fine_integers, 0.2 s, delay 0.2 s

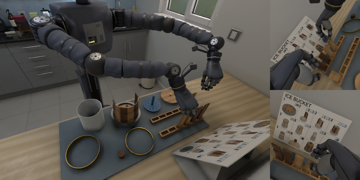R 731 89 1058, 10 29 -95, 94 -35 -1, 18, tips 15 30 125, 24 63 126, 6 63 126, -10 40 66, -21 39 60. L 718 266 1101, 0 0 -100, -64 77 0, 18, tips 15 -30 125, 24 -64 126, 6 -63 125, -10 -40 66, -21 -39 59. Base. Camera 802 -388 1530, -50 55 -67, 72 70 5
73055,8929,105820,-24070,-16729,-3752,1770,1536,3042,12472,2379,6290,12574,634,6333,12553,-992,4007,6585,-2123,3869,5961,71815,26593,110102,10661,-29543,72,1813,1509,-3015,12452,2375,-6359,12578,636,-6298,12537,-993,-4002,6563,-2136,-3897,5932,0,0,0

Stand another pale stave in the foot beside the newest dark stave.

73081,8845,104950,-24143,-16810,-3860,1784,1551,3039,12472,2377,6292,12573,633,6370,12551,-997,3997,6580,-2095,3873,5971,71799,26564,110122,10660,-29544,71,1838,1524,-3023,12453,2374,-6395,12578,635,-6304,12534,-996,-4003,6575,-2069,-3885,5872,16,0,-1
